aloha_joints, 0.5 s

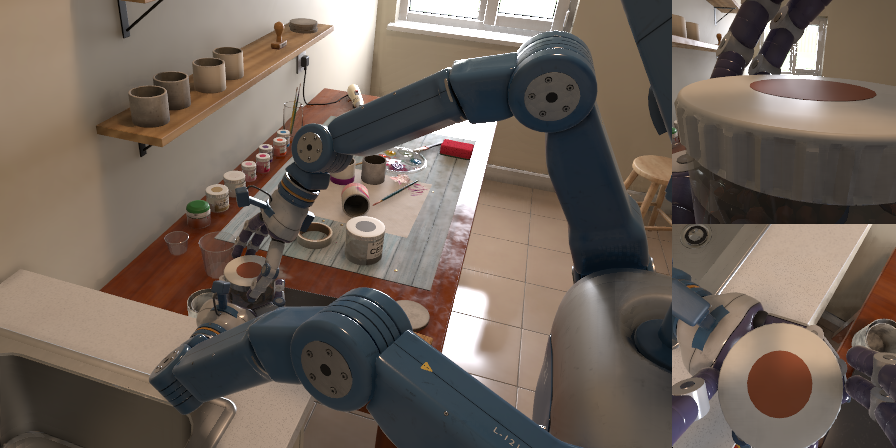R joints 157 -6 99 35 -37 35, 626 -129 279, 40 27 -87, 56 -83 0, 87, tips 0 -53 145, 12 52 147, -12 52 146. L joints 112 -19 64 107 -82 -45, 630 -168 230, 0 -100 0, -100 0 0, 32, tips 0 38 143, 12 -10 145, -12 -11 145. Torso joints 640. Camera 293 522 832, 24 -81 -53, -95 -32 5
[1.954, -0.331, 1.117, 1.872, -1.429, -0.778, 0.25, 0.000, 0.038, 0.143, 0.012, -0.010, 0.145, -0.012, -0.011, 0.145, 2.746, -0.109, 1.723, 0.606, -0.638, 0.612, 0.69, 0.000, -0.053, 0.145, 0.012, 0.052, 0.147, -0.012, 0.052, 0.146, 0.640]

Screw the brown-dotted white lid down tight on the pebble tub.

[1.955, -0.331, 1.118, 1.871, -1.429, -0.778, 0.14, 0.000, 0.019, 0.142, 0.012, 0.009, 0.138, -0.012, 0.011, 0.136, 2.750, -0.114, 1.742, 0.640, -0.615, 0.582, 0.53, 0.000, -0.040, 0.145, 0.012, 0.041, 0.147, -0.012, 0.039, 0.146, 0.640]
